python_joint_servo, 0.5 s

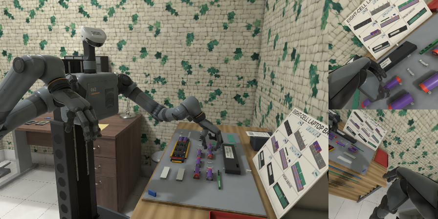R joints -13 66 50 119 -102 96 -172, 399 -405 237, 0 -1 -100, 100 -1 0, 96, tips 17 -13 122, 29 106 123, 6 107 125, -18 107 121. L joints 46 24 -38 88 16 -89 60, 680 107 58, 0 0 -100, -96 -27 0, 29, tips 17 -24 123, 26 -69 125, 6 -70 125, -13 -40 67. Torso joints 601. Base. Camera 922 -881 461, -43 87 -22, 89 45 2
right.servo_j([-0.226, 1.158, 0.879, 2.081, -1.779, 1.671, -3.007])
right.gripper.move(0.096)
right.move_thumb(0.017, -0.013, 0.122)
right.move_index(0.029, 0.106, 0.123)
right.move_middle(0.006, 0.107, 0.125)
right.move_ring(-0.018, 0.107, 0.121)
left.servo_j([0.805, 0.421, -0.665, 1.539, 0.271, -1.562, 1.046])
left.gripper.move(0.029)
left.move_thumb(0.017, -0.024, 0.123)
left.move_index(0.026, -0.069, 0.125)
left.move_middle(0.006, -0.070, 0.125)
left.move_ring(-0.013, -0.040, 0.067)
torso.move(0.601)
base.move(0.000, 0.000, 0.000)

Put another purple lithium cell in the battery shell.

right.move_index(0.029, 0.106, 0.124)
left.servo_j([0.776, 0.416, -0.683, 1.516, 0.252, -1.512, 1.050])
left.gripper.move(0.018)
left.move_thumb(0.017, -0.030, 0.123)
left.move_index(0.026, -0.064, 0.125)
left.move_middle(0.006, -0.065, 0.125)
left.move_ring(-0.013, -0.041, 0.066)
